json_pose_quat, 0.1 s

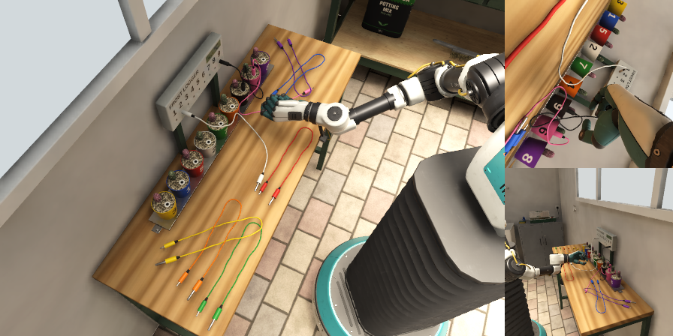R 391 -533 111, 31 -94 -17, 95 31 0, 11, tips 18 28 107, 17 65 108, 6 43 74, -10 41 65, -21 39 59. Base. Camera 605 250 1064, -10 -50 -86, -98 21 -1
{"arm": {"position": [0.391, -0.533, 0.111], "rotation": [0.522, 0.449, 0.620, -0.377], "gripper": 0.011, "thumb": [0.018, 0.028, 0.107], "index": [0.017, 0.065, 0.108], "middle": [0.006, 0.043, 0.074], "ring": [-0.010, 0.041, 0.065], "little": [-0.021, 0.039, 0.059]}, "base": [0.000, 0.000, 0.000]}

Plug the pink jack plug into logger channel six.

{"arm": {"position": [0.380, -0.539, 0.106], "rotation": [0.499, 0.497, 0.601, -0.379], "thumb": [0.018, 0.029, 0.107]}}
